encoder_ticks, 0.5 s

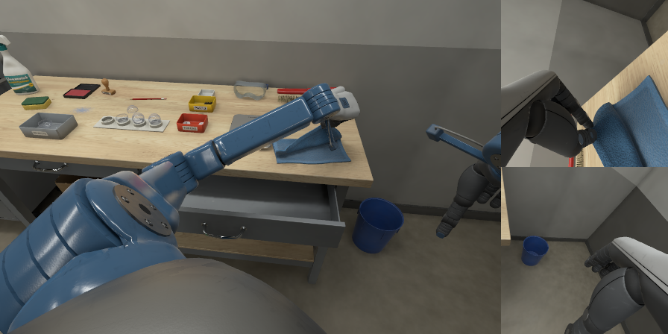R joints 80 18 -78 108 46 -98 82, 699 83 1038, 0 0 -100, 100 0 0, 136, tips 21 -16 175, 30 148 177, 6 149 178, -18 150 173, -40 147 146. L joints 29 48 -19 104 17 -67 -3, 833 541 975, 32 57 -76, -94 29 -17, 0, tips 23 -50 176, 24 -71 178, 9 -64 89, -14 -61 80, -31 -59 73. Torso joints 377. Camera 110 69 1498, 46 59 -67, 79 -62 0
2961,2249,1162,3273,2574,932,2978,136,21,-16,175,30,148,177,6,149,178,-18,150,173,-40,147,146,2374,2599,1837,3233,2236,1289,2017,0,23,-50,176,24,-71,178,9,-64,89,-14,-61,80,-31,-59,73,377

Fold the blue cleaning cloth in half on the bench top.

2961,2249,1162,3273,2573,932,2978,136,21,-15,175,30,148,177,6,149,178,-18,150,173,-40,147,146,2333,2627,1760,3292,2096,1357,1943,0,25,-84,163,30,-36,160,9,-64,89,-15,-61,80,-30,-59,73,377
